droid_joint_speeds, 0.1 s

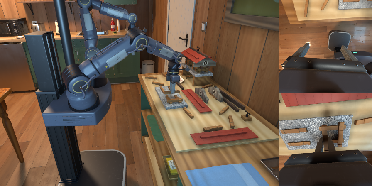R joints -28 71 -1 55 -18 64 29, 567 76 85, 0 0 -100, 15 -99 0, 15. L joints 6 -7 -4 113 -21 72 -3, 317 331 284, 0 0 -100, 0 -100 0, 110. Torso joints 538. Base. Camera 345 -1008 610, 1 90 -44, 100 -2 -1

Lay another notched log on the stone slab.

[0.02, 0.06, -0.01, 0.01, -0.01, -0.06, 0.00, 1.00, 0.00, 0.00, 0.00, 0.00, 0.00, 0.00, 0.00, 0.00, 0.000, 0.000, 0.000, 0.00]
